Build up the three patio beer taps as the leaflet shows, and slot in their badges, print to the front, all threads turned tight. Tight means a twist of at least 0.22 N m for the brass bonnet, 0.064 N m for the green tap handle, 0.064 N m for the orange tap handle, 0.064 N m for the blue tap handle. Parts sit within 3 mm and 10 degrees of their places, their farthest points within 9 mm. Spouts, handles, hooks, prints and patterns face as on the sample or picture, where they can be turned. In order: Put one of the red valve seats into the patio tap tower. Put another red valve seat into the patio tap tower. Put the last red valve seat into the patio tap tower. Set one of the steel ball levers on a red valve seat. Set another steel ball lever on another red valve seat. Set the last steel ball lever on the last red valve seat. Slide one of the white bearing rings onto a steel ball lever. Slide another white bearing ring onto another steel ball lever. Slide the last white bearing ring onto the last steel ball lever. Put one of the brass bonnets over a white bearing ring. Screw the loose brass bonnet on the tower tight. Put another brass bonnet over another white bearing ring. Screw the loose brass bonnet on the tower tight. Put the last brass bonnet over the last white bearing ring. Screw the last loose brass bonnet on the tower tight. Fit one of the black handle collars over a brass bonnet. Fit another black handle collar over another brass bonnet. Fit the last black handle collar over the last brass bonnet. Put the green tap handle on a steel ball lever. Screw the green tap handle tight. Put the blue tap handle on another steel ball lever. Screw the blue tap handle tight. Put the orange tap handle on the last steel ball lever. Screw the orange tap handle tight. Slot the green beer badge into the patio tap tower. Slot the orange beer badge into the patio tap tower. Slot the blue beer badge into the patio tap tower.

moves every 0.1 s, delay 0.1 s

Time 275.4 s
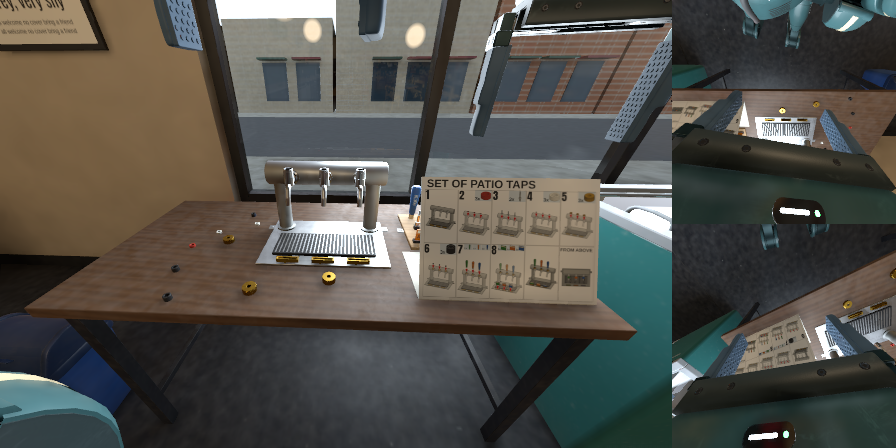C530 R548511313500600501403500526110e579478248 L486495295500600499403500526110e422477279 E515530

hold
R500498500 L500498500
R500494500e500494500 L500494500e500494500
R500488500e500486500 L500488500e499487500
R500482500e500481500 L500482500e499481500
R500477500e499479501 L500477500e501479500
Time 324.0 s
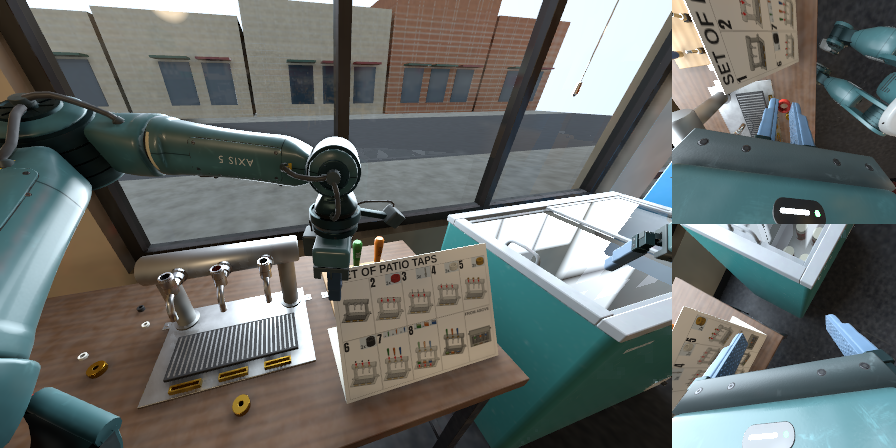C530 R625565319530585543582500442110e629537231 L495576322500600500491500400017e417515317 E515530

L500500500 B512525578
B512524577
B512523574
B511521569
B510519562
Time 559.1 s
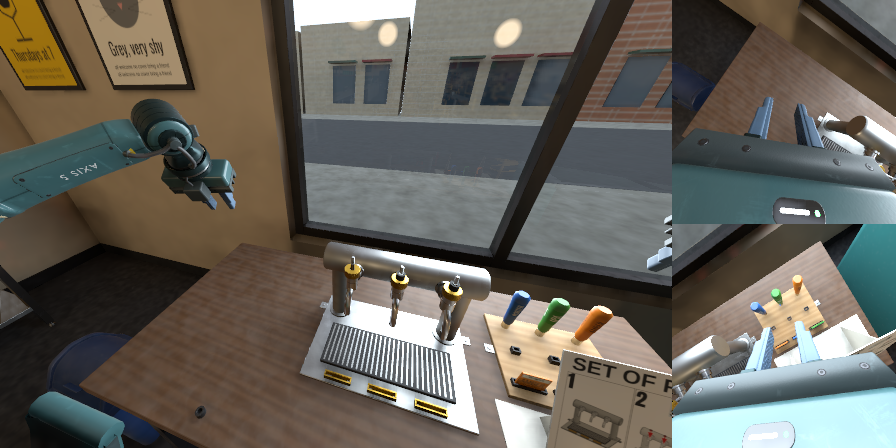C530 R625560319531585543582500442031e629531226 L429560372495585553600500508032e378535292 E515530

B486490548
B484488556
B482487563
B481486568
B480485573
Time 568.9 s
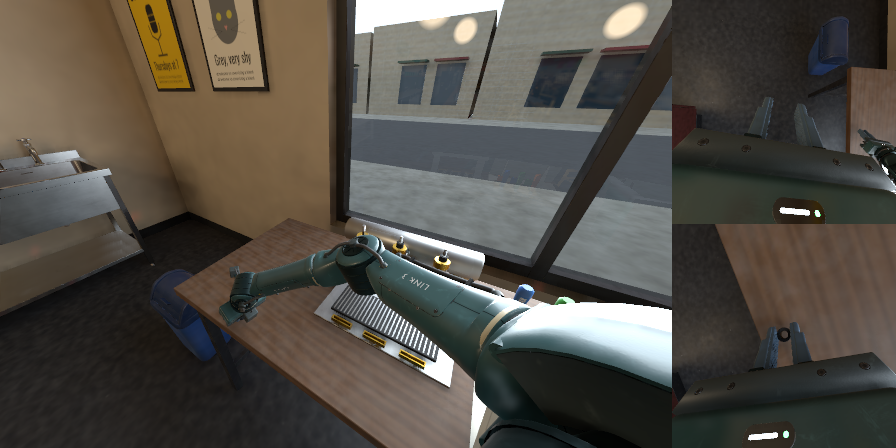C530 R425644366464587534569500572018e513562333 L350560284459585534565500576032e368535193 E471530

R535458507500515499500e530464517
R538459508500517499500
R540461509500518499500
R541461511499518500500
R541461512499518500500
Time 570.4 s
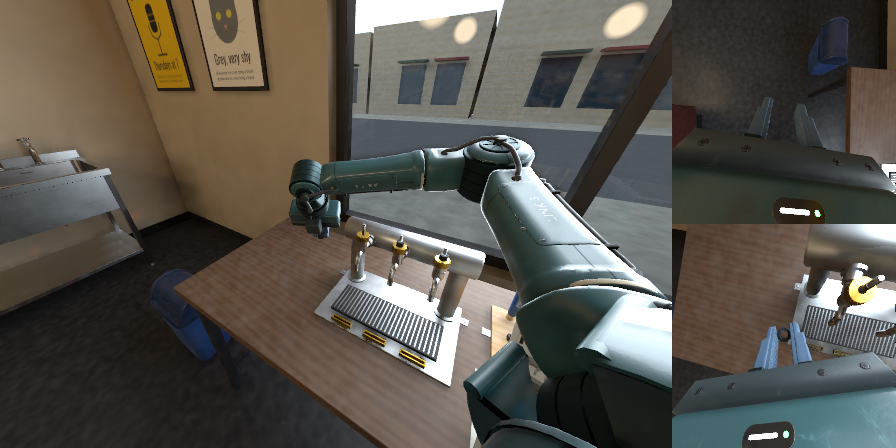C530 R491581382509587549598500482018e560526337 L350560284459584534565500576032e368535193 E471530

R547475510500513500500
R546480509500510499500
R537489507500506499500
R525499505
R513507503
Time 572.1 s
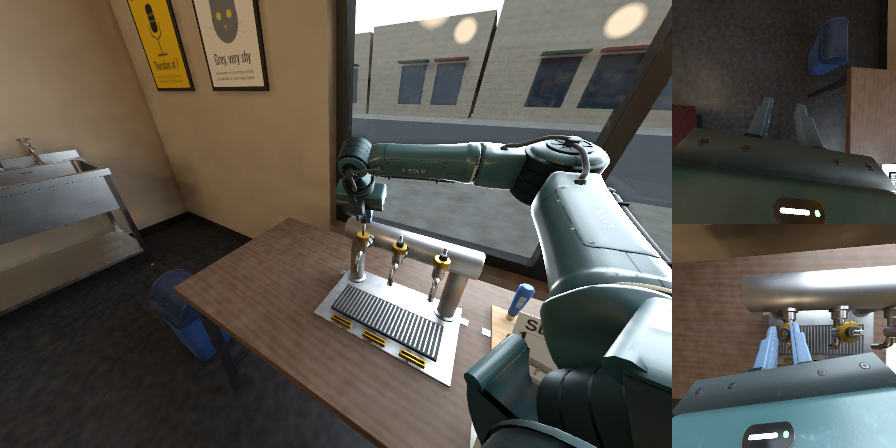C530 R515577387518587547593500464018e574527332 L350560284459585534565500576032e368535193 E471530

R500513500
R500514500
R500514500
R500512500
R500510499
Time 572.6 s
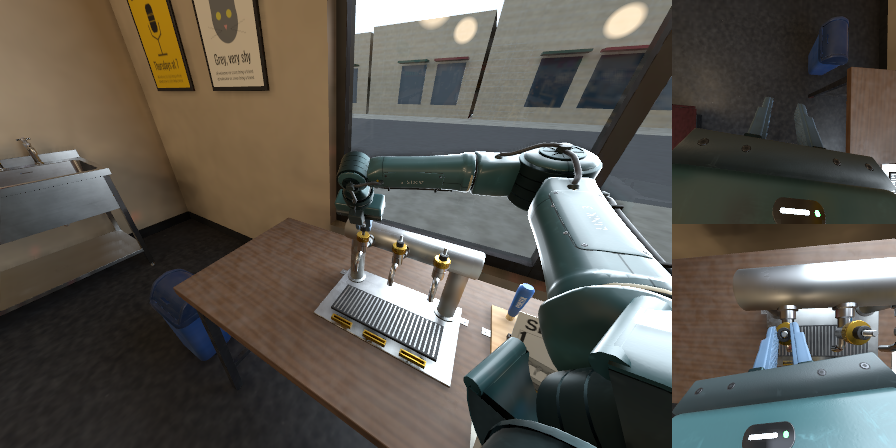C530 R515584387518586547593499464018e574530333 L350560284459584534565500576032e368535193 E471530

R500507500
R500504500
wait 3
R499500500
R499501500
hold
hold
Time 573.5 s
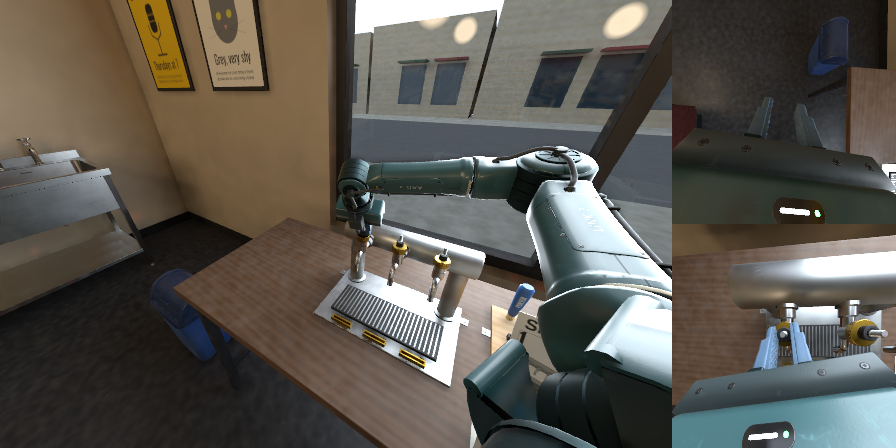C530 R515586387518587547593499464018e574531333 L350560284459584534565500576032e368535193 E471530

R500501500500500500514
hold
R500501500
hold
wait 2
R500495500
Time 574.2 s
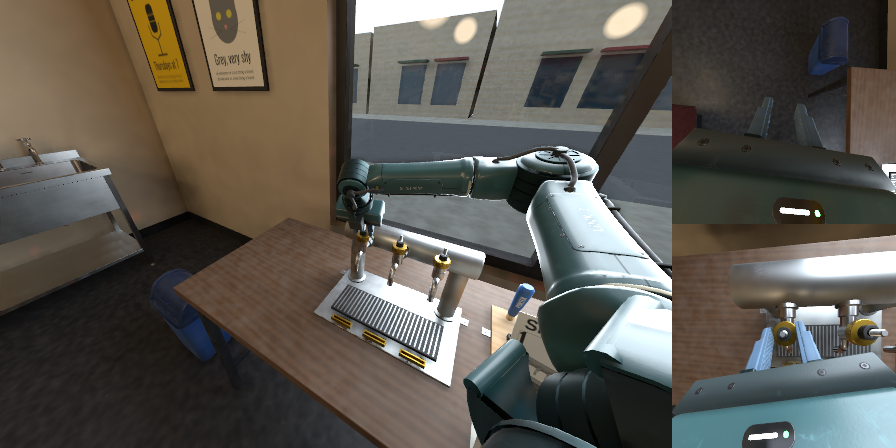C530 R515586387518586547593500464032e574531333 L350560284459585534565500576032e368535193 E471530

R500487500500500500520
R500478501500499500500
R502473500499498500500
R510475497498496501500
R521482494497492501500
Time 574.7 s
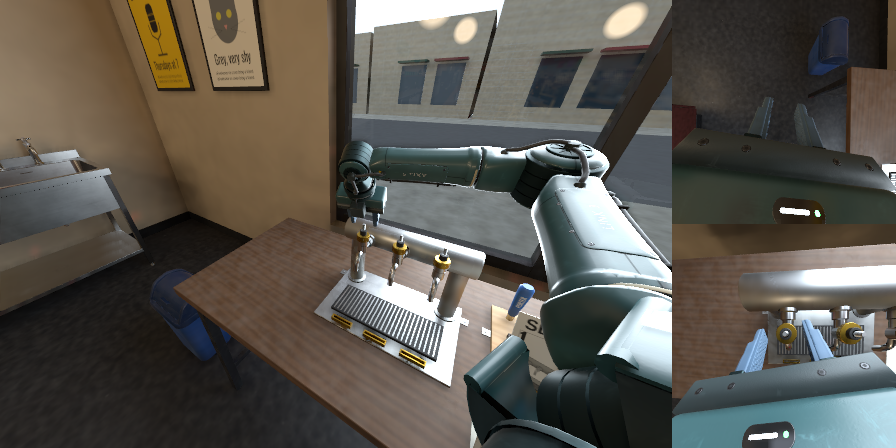C530 R517575387516587546595500467052e577528331 L350560284459585534565500576032e369535193 E471530

R535490491496488501500
R544495489496485501500
R548500488495484501500
R549504487495483501500
R548506488494482501500
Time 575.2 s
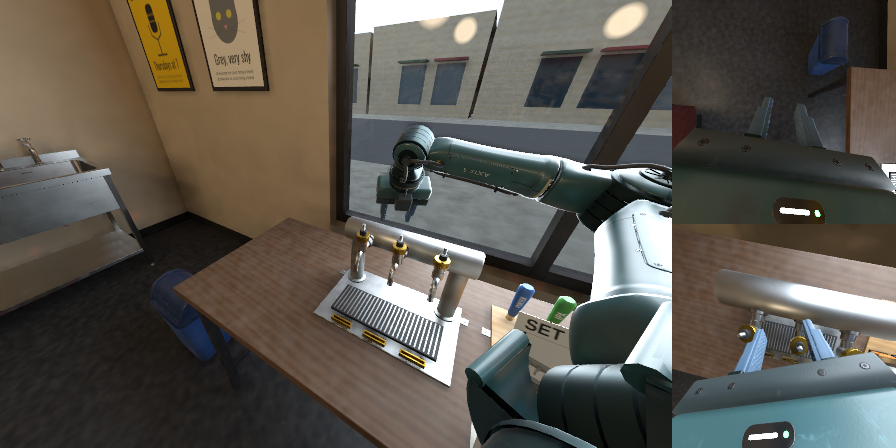C530 R540573381503591542600500494052e600537316 L350560284459585534565500576032e368535193 E471530

R547507488494482500500
R546508488494482499500
R545509488495482499500
R545510489495482499500
R545510489495482498500e510519478
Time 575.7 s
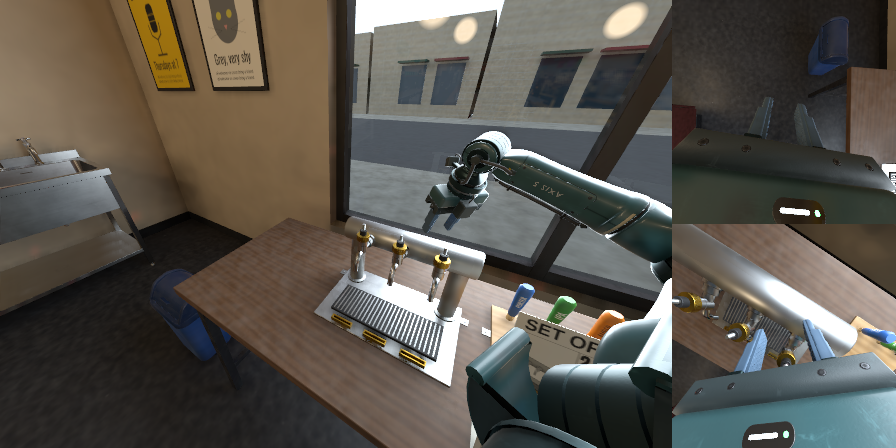C530 R565577375491595531596500527052e612549300 L350560284459585534565500576032e368535193 E471530

R544510489495482498500
R543511488495482498500
R544512488495482497500
R544511489495482496500
R544512489495482496500
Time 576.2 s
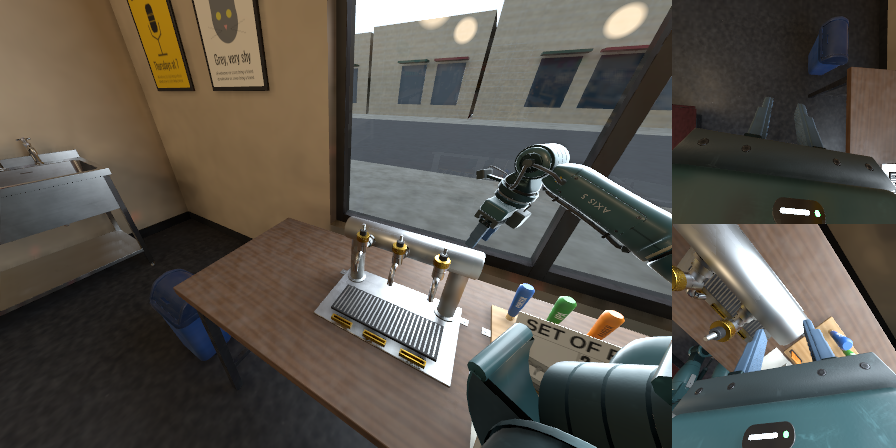C530 R589583369487597518582500558052e616556290 L350560284459585534565500576032e368535193 E471530

R544513489496482496500e502507491
R545514488496482496500
R546514488496482496500
R547515488497482496500
R547516488497482495500
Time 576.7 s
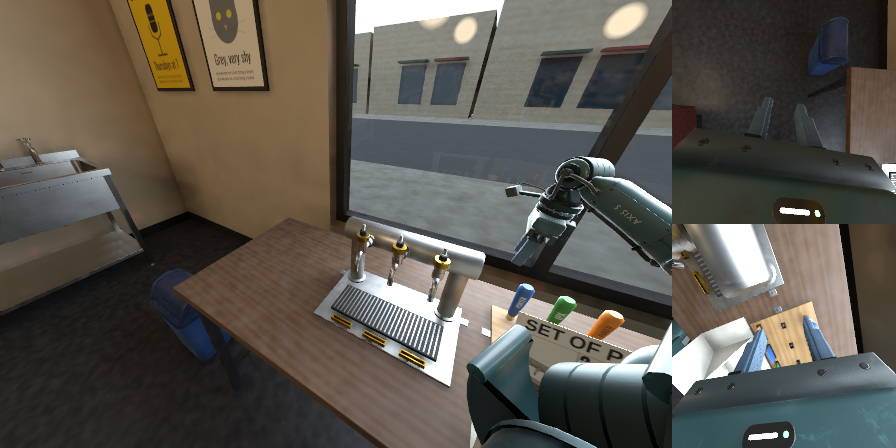C530 R614591362489599507558500581052e617558286 L350560284459585534565500576032e368535193 E471530

R548518487497482495500e501502496
R548519487498482495500
R547522487498483495500
R545524488498484495500
R535526491499486496500
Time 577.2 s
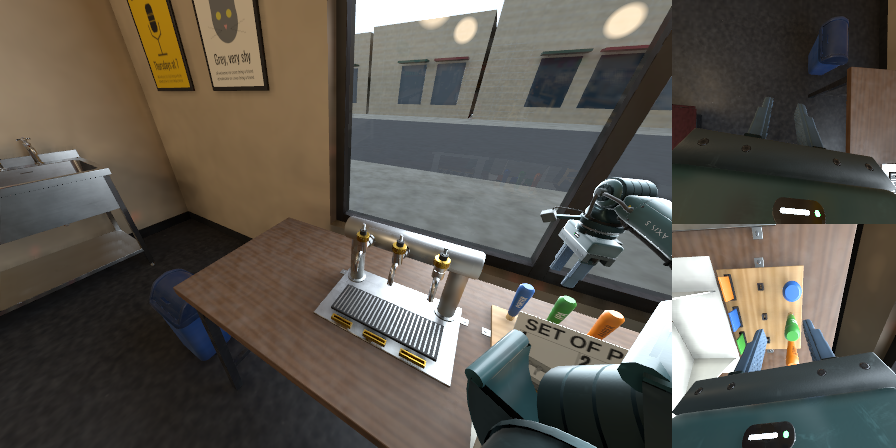C530 R639602355497600500530501595052e618557284 L350559284459585534565500576032e368535193 E471530

R524526493500489496500e500504497
R512522496500494497500e500505499
R504517499500498499500e500503501
R500509500
hold
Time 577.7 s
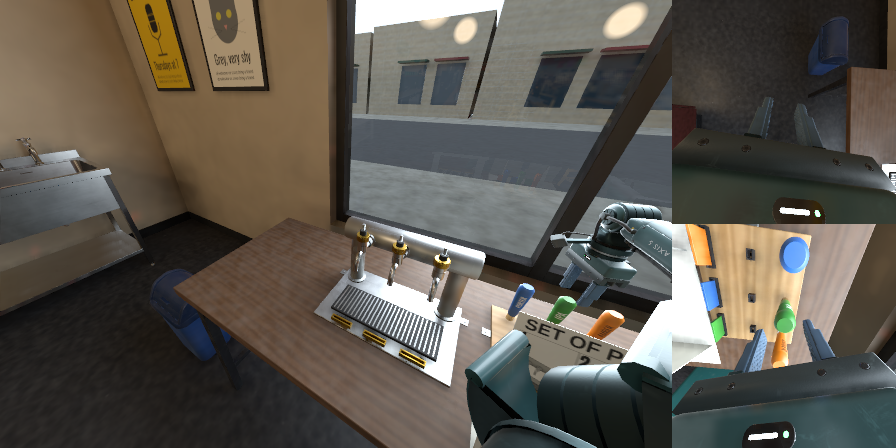C530 R646613353500600500520500598052e617558284 L350560284459585534565500576032e368535193 E471530

hold
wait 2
R500501502
R501503502
R500507502
R500511501
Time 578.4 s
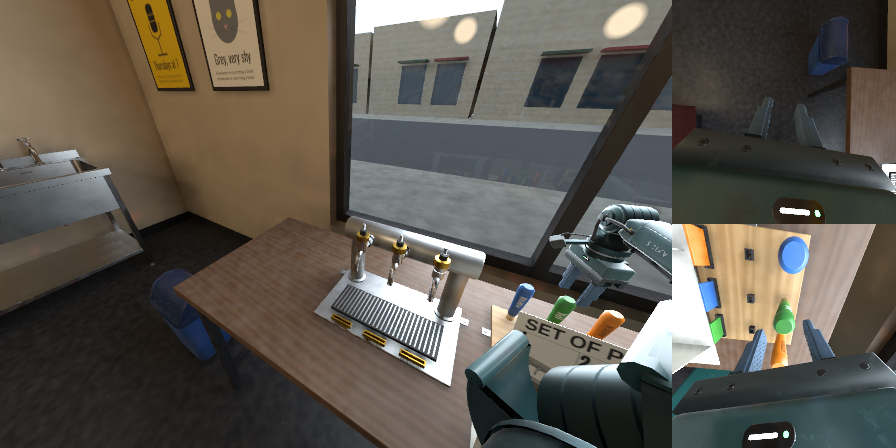C530 R646614354500600500520500598052e617558284 L350559284459585534565500576032e368535193 E471530

R500513500
R500514500
R500514500
R500513500
R500511500
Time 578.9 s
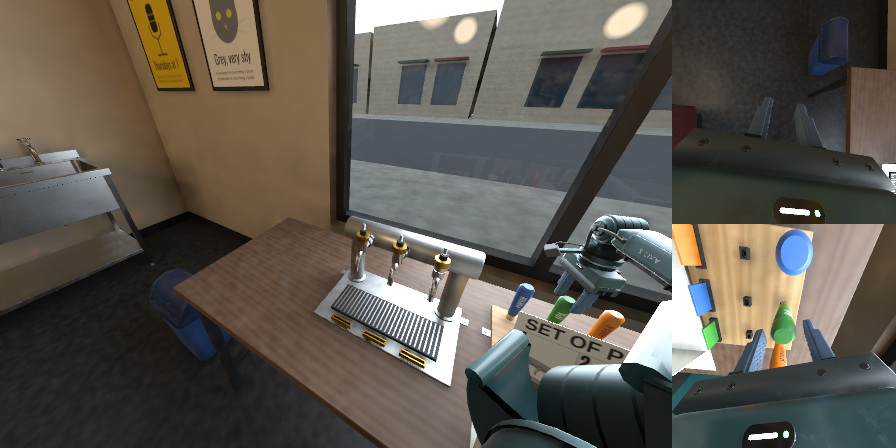C530 R646621354500600500520500598052e617559285 L350559284459585534565500576032e368535193 E471530

R500508500
R500505500
hold
hold
R500499500500500500471
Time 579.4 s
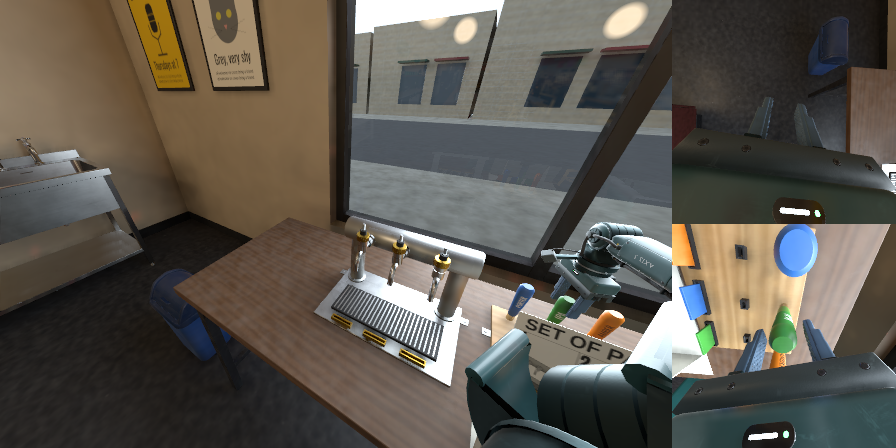C530 R646624354500600500520500598052e617559285 L350559284459585534565500576032e368535193 E471530

hold
hold
hold
hold
hold
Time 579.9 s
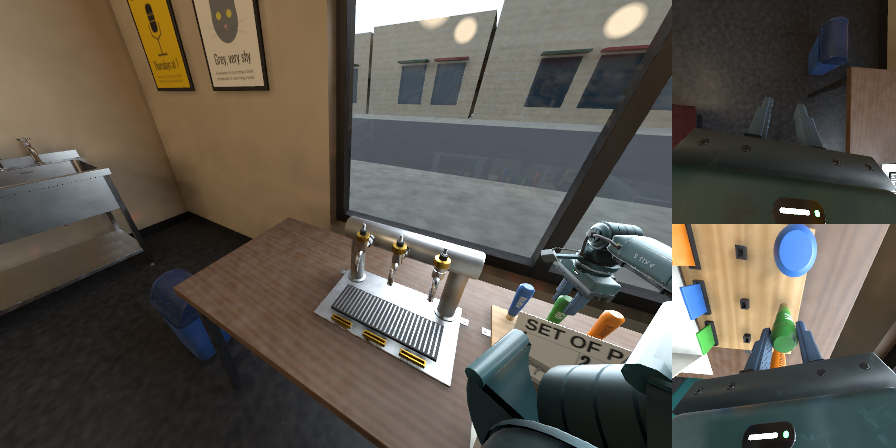C530 R646624354500600500520500598033e617559285 L350559284459585534565500576032e368535193 E471530

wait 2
R500494500
R500487500e500501498
R500481503e499500500
R499479507
R496480519
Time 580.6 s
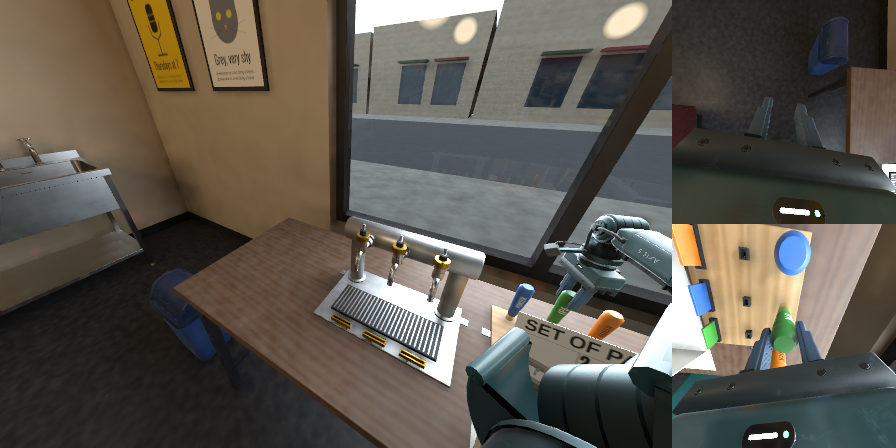C530 R646617355500600500520500598033e617559286 L350560284459584534565500576032e368535193 E471530

R493481531500499500500
R487478540
R482474542500498501500
R476472541500497501500
R471472540501497501500
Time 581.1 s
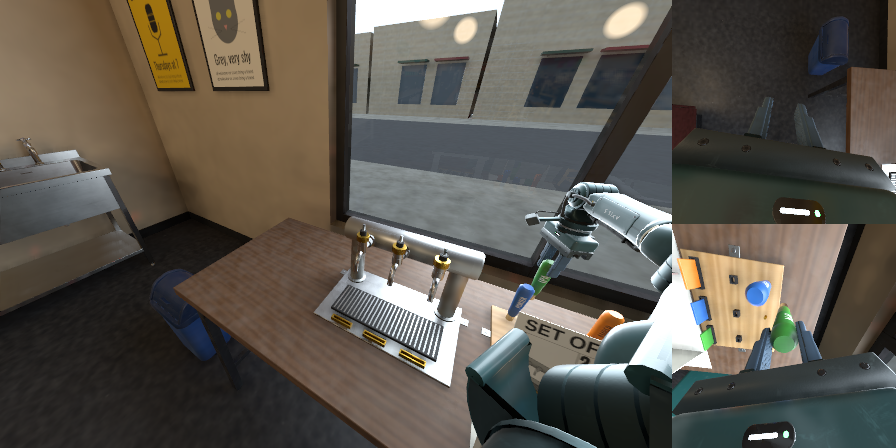C530 R638604375499600500517500599033e608546306 L350560284459585534565500576032e368535193 E471530

R467473536501497501500
R464473533500497502500
R461473529500497502500
R458474526500497502500
R456474522501497502500
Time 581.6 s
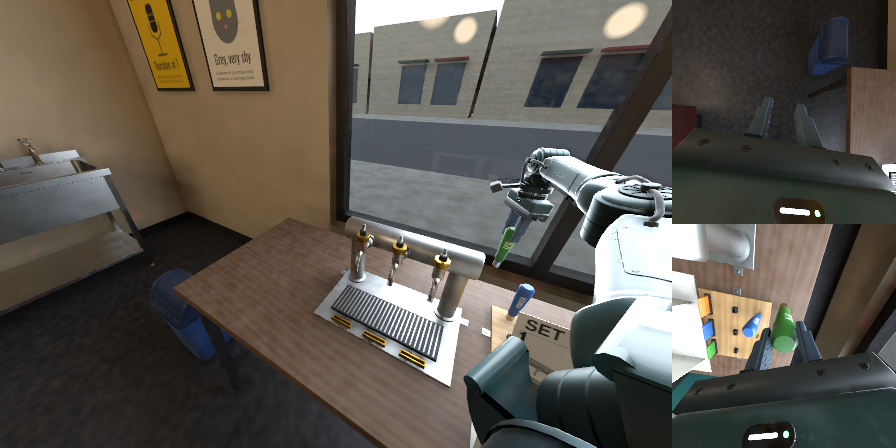C530 R618590392496600500511500599033e595538321 L350560284459585534565500576032e368535193 E471530

R455475519
R453475516500498501500
R452475513500498501500
R451476510
R450477507
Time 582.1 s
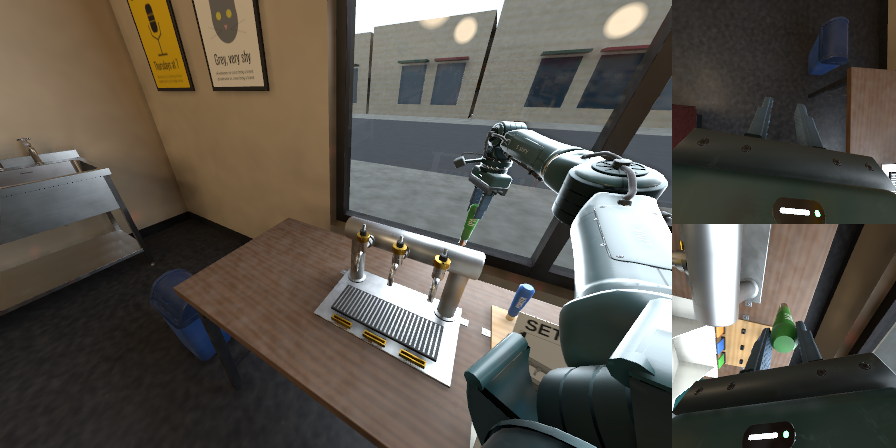C530 R592576400494600501508500600033e587532326 L350560284459585534565500576032e368535193 E471530

R449478504
R450478502500501499500
R450478500500502499500
R449479498500503499500e484485506
R449479495499503499500e483484503
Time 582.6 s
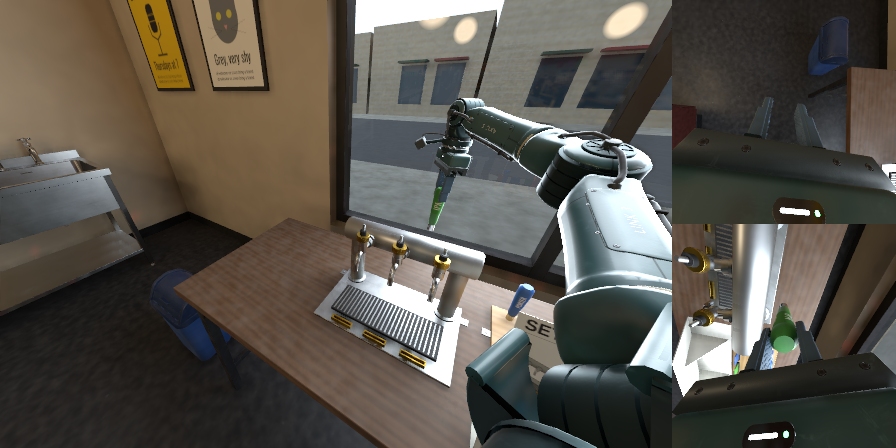C530 R564564401496600501511500599033e581525328 L350560284459585534565500576032e368535193 E471530

R449480493499503498500
R450480491500503498500
R450481489500503498500e481484502
R450481486500503499500e480483502
R450482485500503499500
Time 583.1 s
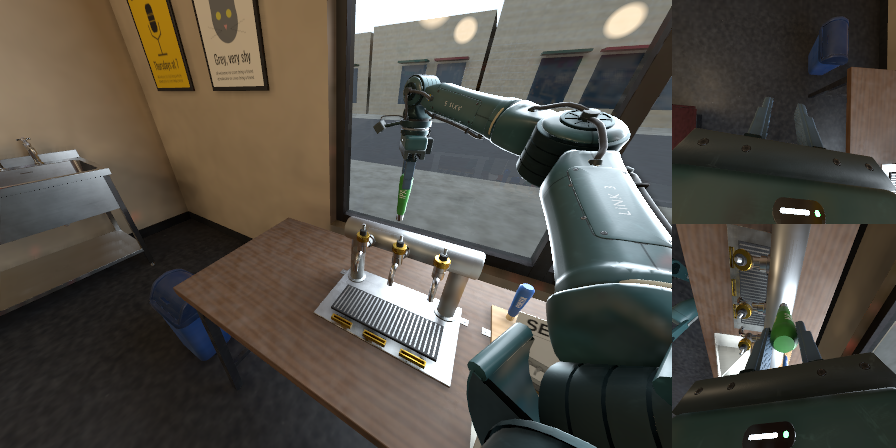C530 R537554395499600500516500599033e570517330 L350560284459585534565500576032e368535193 E471530

R452484483500502499500
R455487482
R463491484500501500500
R474497488
R487505493
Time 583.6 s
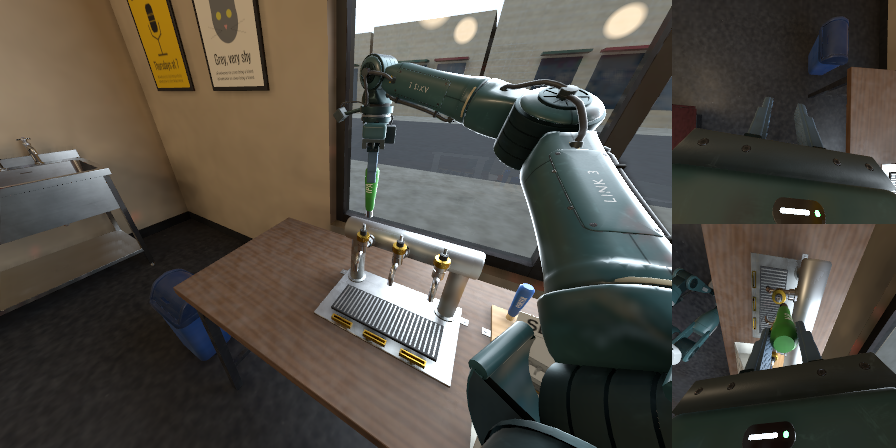C530 R516548387501600501519499598033e562512331 L350560284459585534565500576032e368535193 E471530

R496510498
R500508500
hold
hold
hold
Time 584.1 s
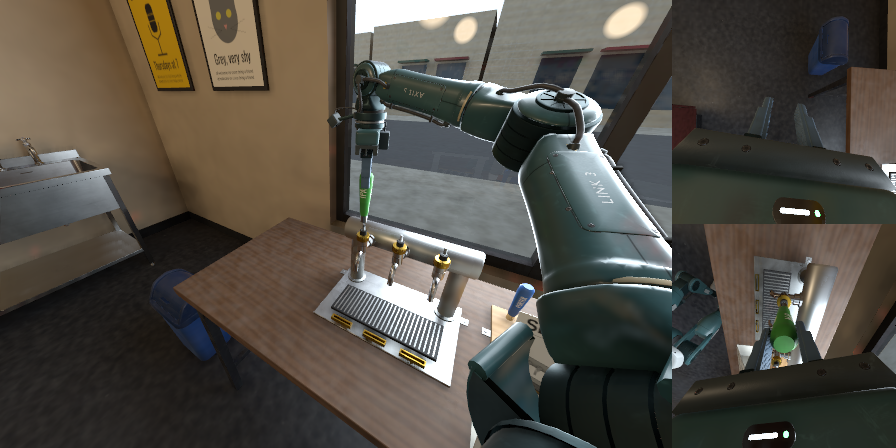C530 R514551386500600500519500598033e562513331 L350559284459585534565500576032e368535193 E471530

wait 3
R501500500
R502502500
R502504500499500500500
R501507500
R500509500
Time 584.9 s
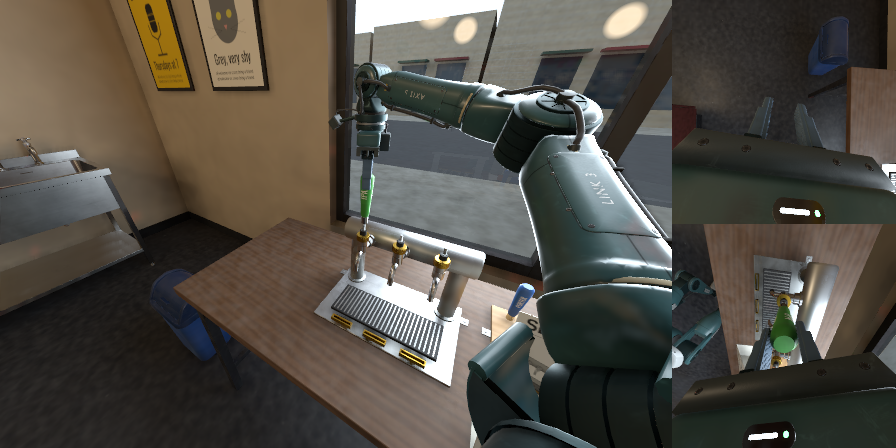C530 R515552386500600499519501598033e563514331 L350559284459585534565500576032e368535193 E471530

R500511500
R500510500
R500507500
R500503500
hold
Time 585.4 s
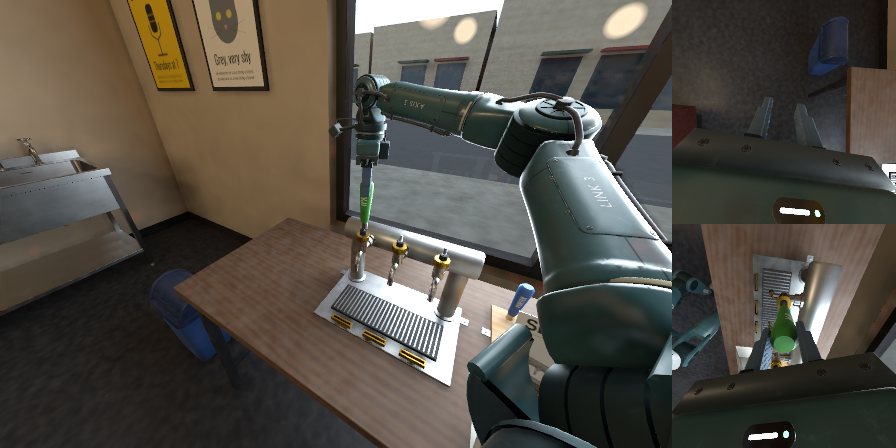C530 R515556386500600500519500598033e564516332 L350559284459584534565500576032e368535193 E471530

hold
R500502501500522500500e500496498
R500502501500544500500
R500502501500553499500
R500502501500554499500
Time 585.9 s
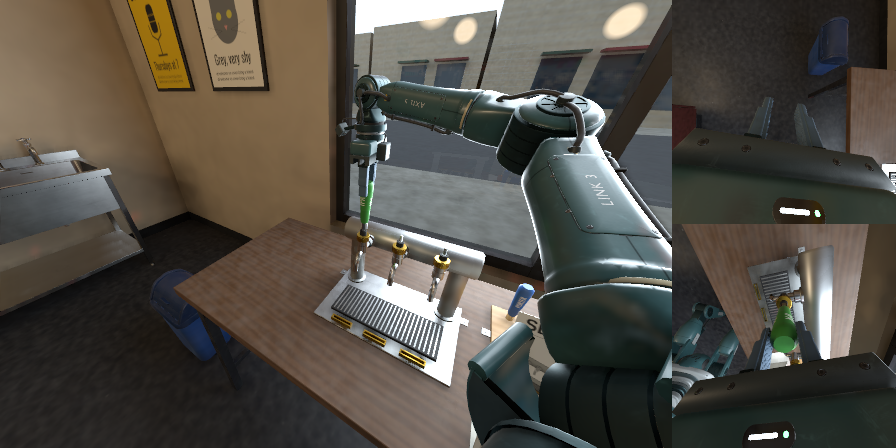C530 R515556386500600500564500576033e564514331 L350560284459584534565500576032e368535193 E471530

R501502501501554499500
R501502500501554499500e499493497
R501502501500554499500
R501502500500554499500
R501501500500554499500
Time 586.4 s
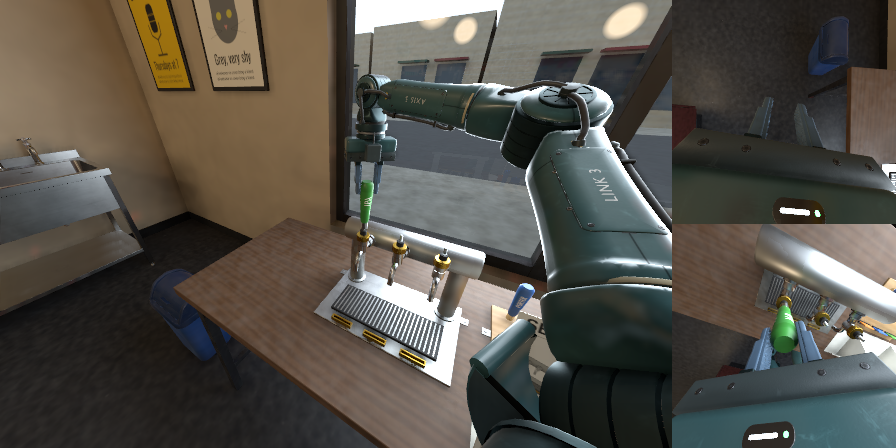C530 R515556386499600500599501487033e564512330 L350559284459585534565500576032e368535193 E471530

R501501500500554498500
R500501500500554498500e499501501
R500501500500554498500
R500501500500554499500
R500501500500554499500e499500500
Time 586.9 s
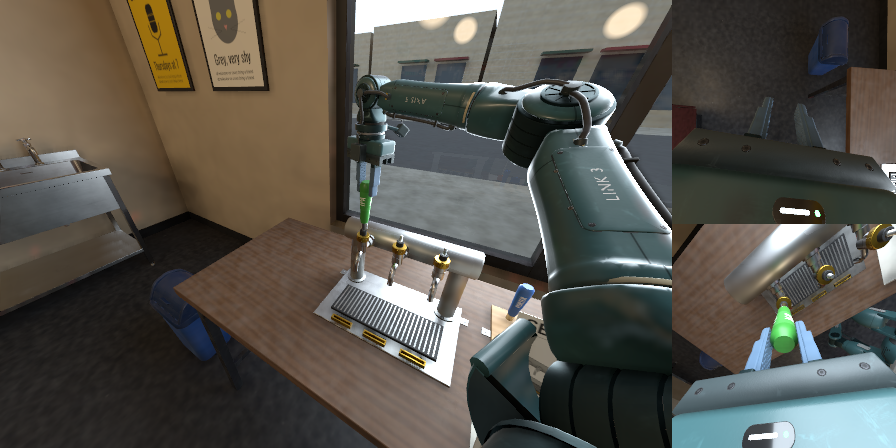C530 R515556386500600500543500409033e564511330 L350560284459584534565500576032e368535193 E471530

R500501500500554499500
R500501500500554499500
R500501500500553499500
R499501500500549500500
R499500500500531500500
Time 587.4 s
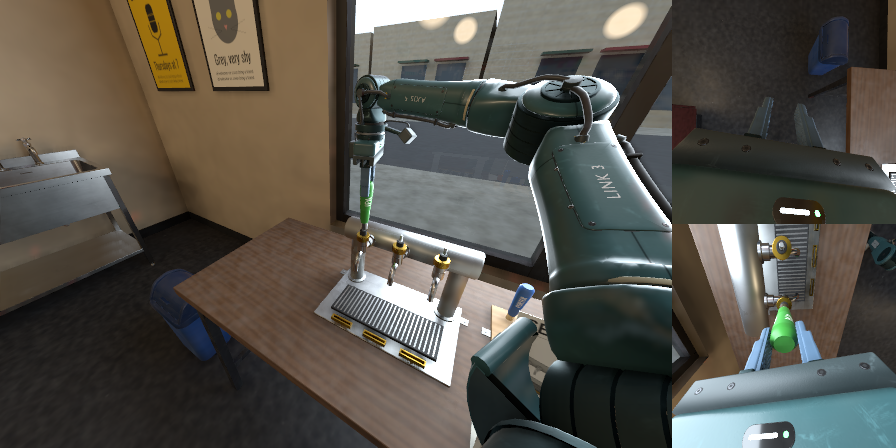C530 R515556386500600500449500414033e563510329 L350560284459585534565500576032e368535193 E471530

R499500501500512500500
hold
hold
R500501500500500500517
hold
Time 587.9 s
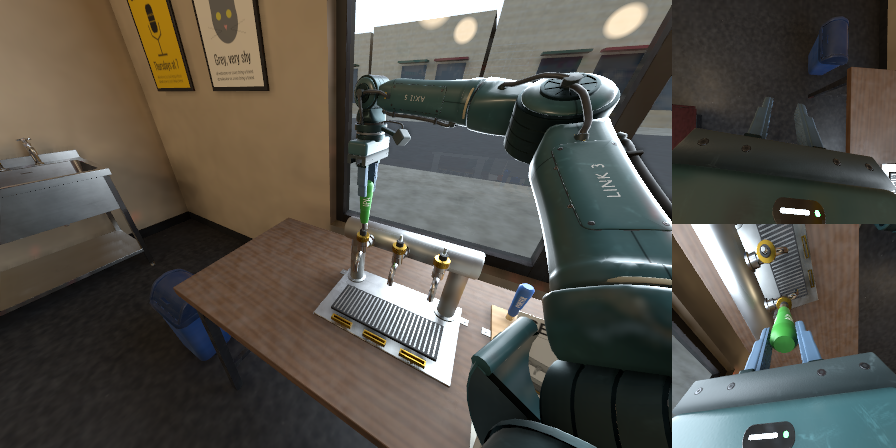C530 R515556386500600500440500420036e563510329 L350559284459584534565500576032e368535193 E471530

hold
hold
R500499500500496500500
R500499500500477500500
R500500500500457500500
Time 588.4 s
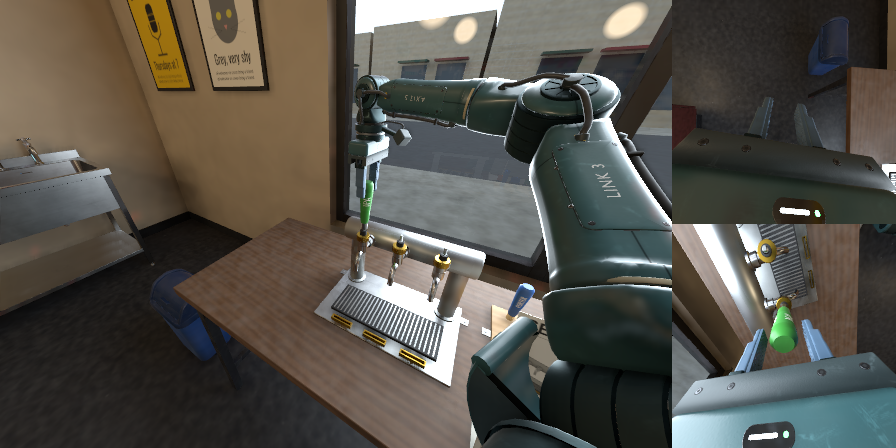C530 R515556386500600500452500412050e563510329 L350560284459585534565500576032e368535193 E471530

R500501500499448500500
R500501500499447500500e500503502
R500500501500447501500
R500499500500446501500
R500500500499446500500
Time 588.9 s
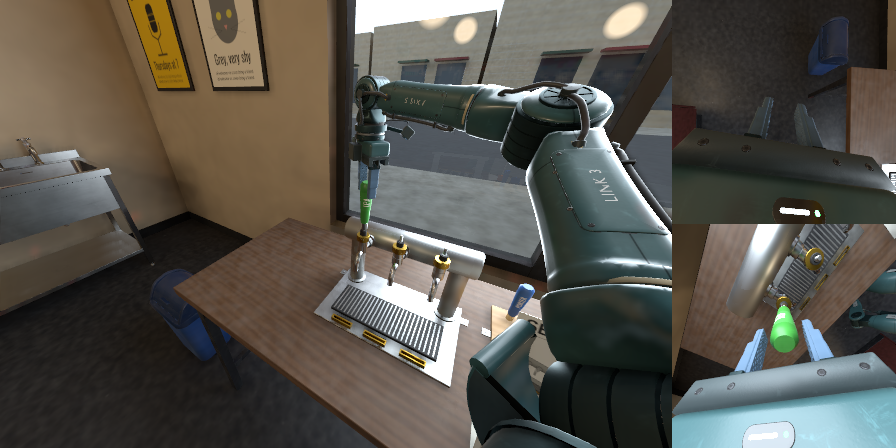C530 R515557386500600500546500411050e564513331 L350560284459584534565500576032e368535193 E471530

R500500500499447500500
R499500500500447501500
R500500500500446501500e501502500
R500500500500446500500
R500500500500447500500
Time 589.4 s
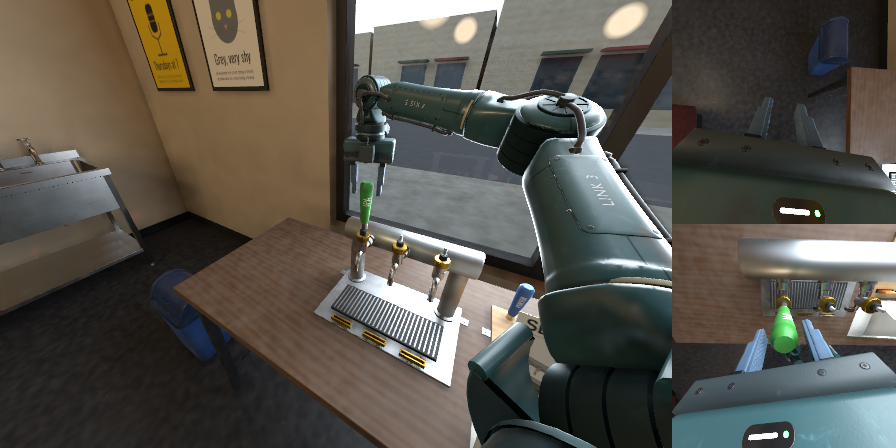C530 R515556386500600500600500491050e564515331 L350559284459585534565500576032e368535193 E471530

R500500500499447500500
R500500500499446501500
R500500500500446501500
R500500500500447500500e500501501
R500501500499447500500
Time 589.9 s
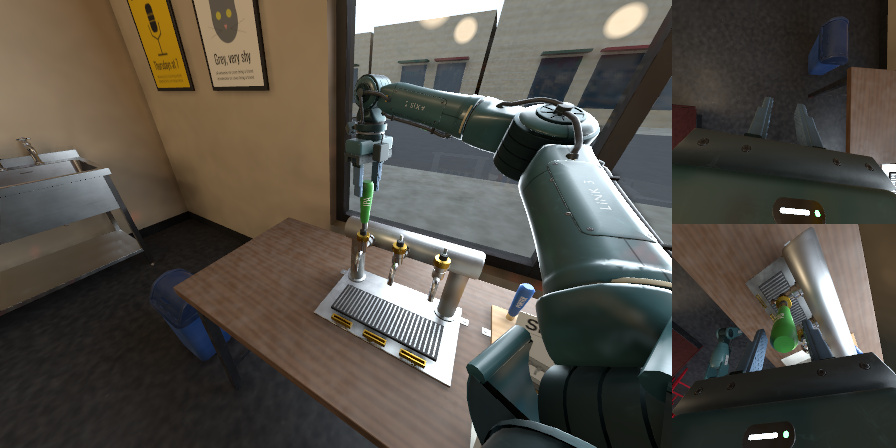C530 R515556386501600500562500578050e565517332 L350559284459584534565500576032e368535193 E471530

R500500500499446501500
R500500500500446501500
R500500500500446501500
R500500500499447500500e500502500
R500500500500447500500
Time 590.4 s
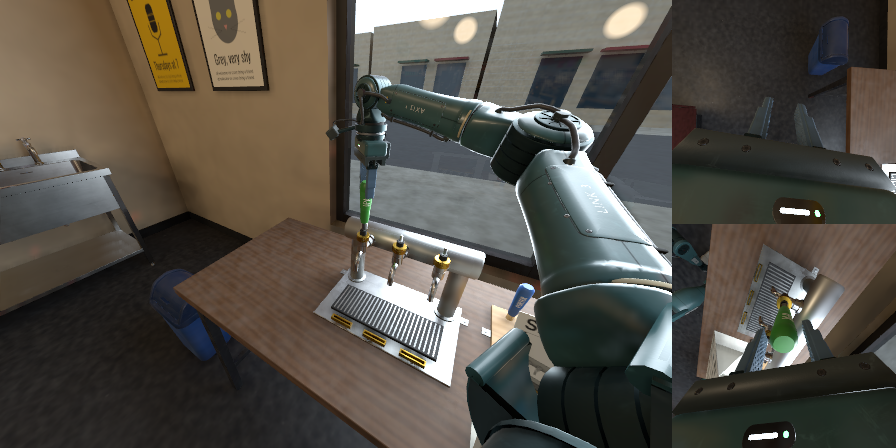C530 R515557386500600500468500595050e565519333 L350560284459585534565500576032e368535193 E471530

R500500500500446500500
R500500500499446500500
R500500500499447500500e500502500
R500500500500450501500
R500500500500468501500
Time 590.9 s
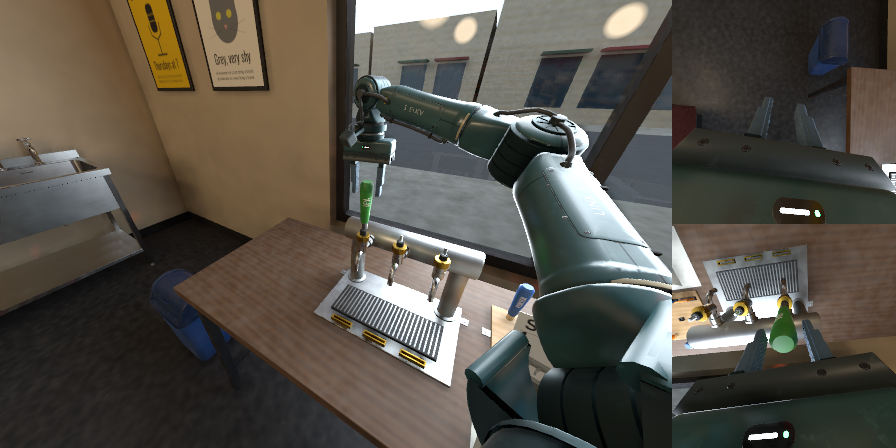C530 R515557386500600500403500526050e565521334 L350560284459585534565500576032e368535193 E471530

R500500500
hold
hold
R500500500500500500473
hold
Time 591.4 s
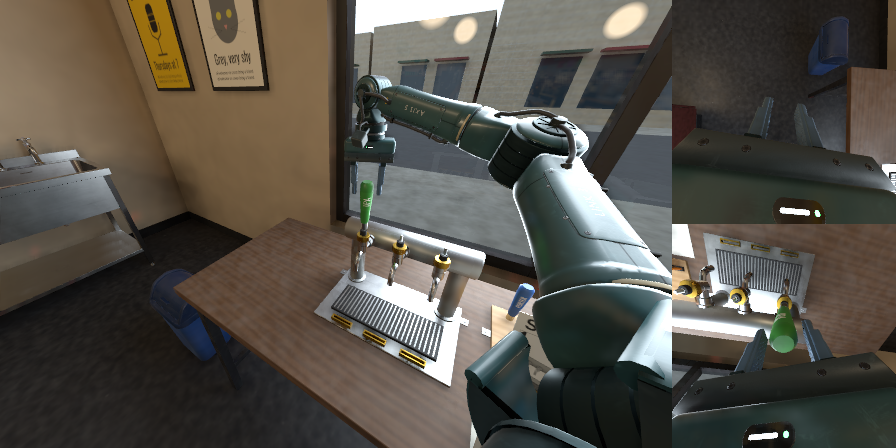C530 R515557386500600500401500516044e565521334 L350560284459585534565500576032e368535193 E471530

hold
hold
hold
hold
R500500500500512499500
R500500500500533499500
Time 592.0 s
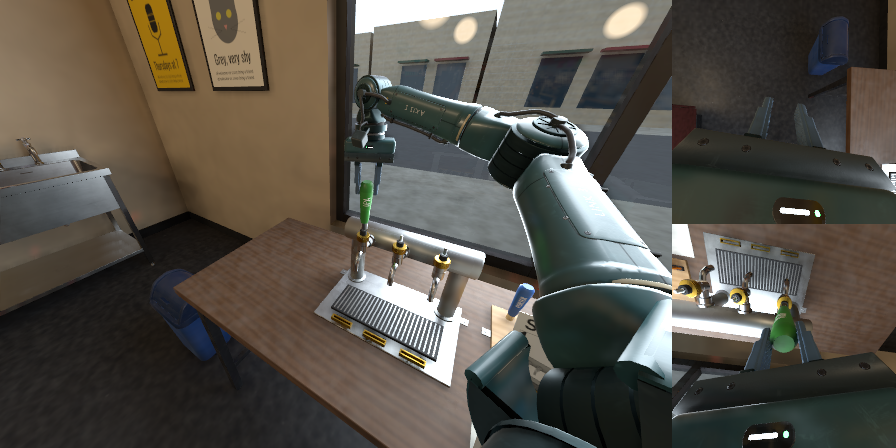C530 R515557386500600500403500522033e565521334 L350560284459585534565500576032e368535193 E471530

R500500500500548499500e499495498
R500500500500552499500
R500500500500553499500
R500500500500553499500
R500500500500553499500
